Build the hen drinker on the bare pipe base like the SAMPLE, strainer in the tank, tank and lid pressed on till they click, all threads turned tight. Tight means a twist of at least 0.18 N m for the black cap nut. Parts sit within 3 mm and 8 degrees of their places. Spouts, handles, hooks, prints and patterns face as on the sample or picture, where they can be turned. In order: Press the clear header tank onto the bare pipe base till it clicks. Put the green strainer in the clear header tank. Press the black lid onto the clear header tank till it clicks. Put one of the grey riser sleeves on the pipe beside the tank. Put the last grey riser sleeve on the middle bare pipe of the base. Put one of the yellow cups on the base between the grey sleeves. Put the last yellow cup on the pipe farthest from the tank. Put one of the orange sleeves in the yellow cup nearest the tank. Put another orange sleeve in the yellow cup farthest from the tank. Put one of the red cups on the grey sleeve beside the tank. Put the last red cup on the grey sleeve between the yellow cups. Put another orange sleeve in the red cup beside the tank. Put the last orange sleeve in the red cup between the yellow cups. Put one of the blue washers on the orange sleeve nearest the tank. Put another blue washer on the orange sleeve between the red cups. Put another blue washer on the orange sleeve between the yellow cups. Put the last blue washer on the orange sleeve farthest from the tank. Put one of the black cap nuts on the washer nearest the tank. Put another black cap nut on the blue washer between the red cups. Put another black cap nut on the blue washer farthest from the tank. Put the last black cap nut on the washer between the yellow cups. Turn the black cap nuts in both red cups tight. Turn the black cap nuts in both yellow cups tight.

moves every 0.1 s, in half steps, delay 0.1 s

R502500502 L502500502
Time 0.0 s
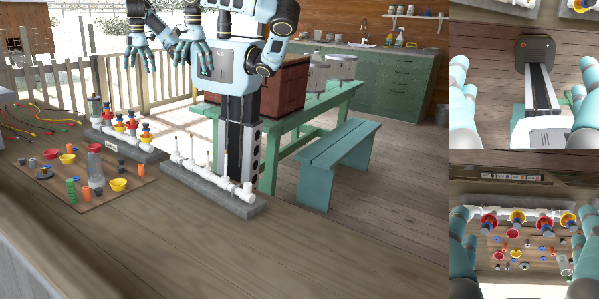C524 R414565605500600499581500441112t519434631i519566631m481566631r481434631e400509681 L473552552500600500419500559112t519566631i519434631m481434631r481566631e548512548

L511498498500496500500
L522498492500492500500
L547494481500482500500
R504498501 L572492470500472500500
L597490457500464500500
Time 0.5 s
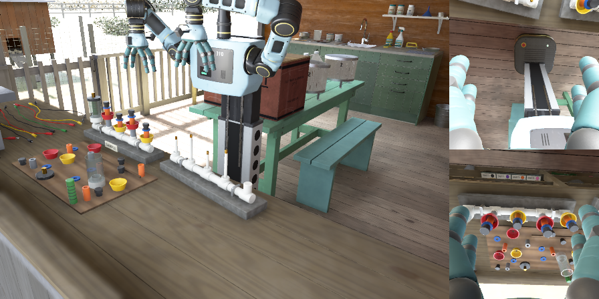C524 R414565605500600499581499441112t519434631i519566631m481566631r481434631e400509681 L476552551500600500417500556112t519566631i519434631m481434631r481566631e551512548

L617488449500456500500e599532504
L628488443500452500500e605538508
L633488440500448498500e602546511
L635490440500448498500e596554512
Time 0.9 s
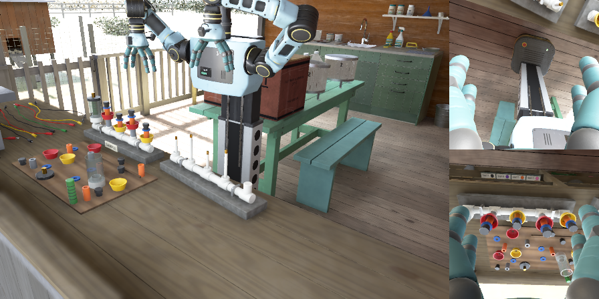C524 R414565605500600499581499441112t519434631i519566631m481566631r481434631e400509681 L495550542499600500406499533112t519566631i519434631m481434631r481566631e570519548

L635492440500448498500e589560514
L626498447500452498500
L610506453498458498500e564554515
L583514464498468498500e548540516
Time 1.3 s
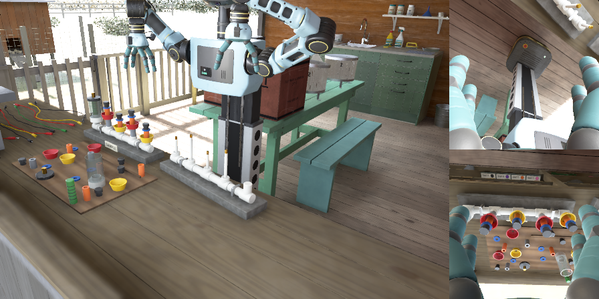C524 R415565605500600499581499441112t519434631i519566631m481566631r481434631e400509681 L513549534499600501400499509112t519566631i519434631m481434631r481566631e581526550

L556520477499478496500e532526513
L531518488
L513510497498494498500
hold
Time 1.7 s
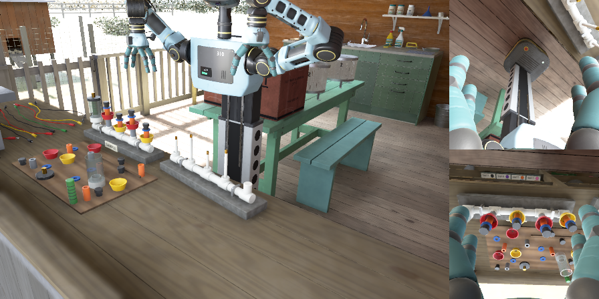C524 R415565605500600499581500441112t519434631i519566631m481566631r481434631e400509681 L524552529500600500400500494112t519566631i519434631m481434631r481566631e588532552

L502500502
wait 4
L501498504
hold
hold
L501498504
hold
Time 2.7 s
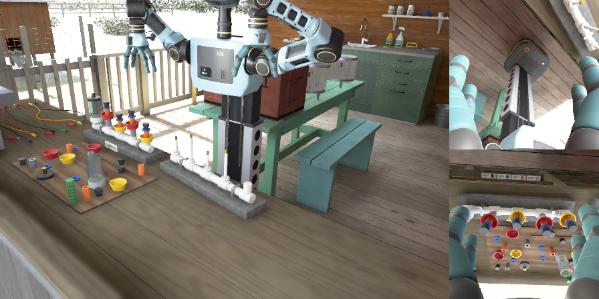C524 R415565605500600499581500441112t519434631i519566631m481566631r481434631e400509681 L525552529500600500400500493112t519566631i519434631m481434631r481566631e588533552

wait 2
R495498503
R483496505497498504500
R464492507493496505500e504502521
R443486511488494508500e507502534
R423482519485490511500e511504547
